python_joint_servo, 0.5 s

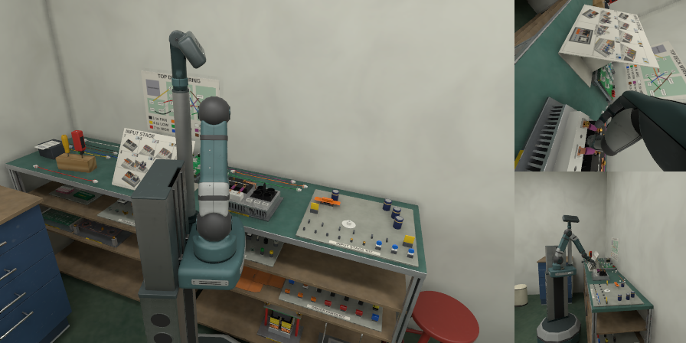R joints -95 15 134 -19 -43, 33 498 111, 38 37 -85, -61 79 7, 8, tips 15 30 124, 15 64 126, 6 43 74. Torso joints 608. Base. Camera 180 -843 867, 1 89 -45, 100 1 4
arm.servo_j([-1.649, 0.258, 2.334, -0.334, -0.756])
arm.gripper.move(0.008)
arm.move_thumb(0.015, 0.030, 0.124)
arm.move_index(0.015, 0.064, 0.126)
arm.move_middle(0.006, 0.043, 0.074)
torso.move(0.608)
base.move(0.000, 0.000, 0.000)

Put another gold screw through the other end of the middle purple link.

arm.servo_j([-1.408, 0.188, 2.425, -0.347, -0.749])
arm.gripper.move(0.009)
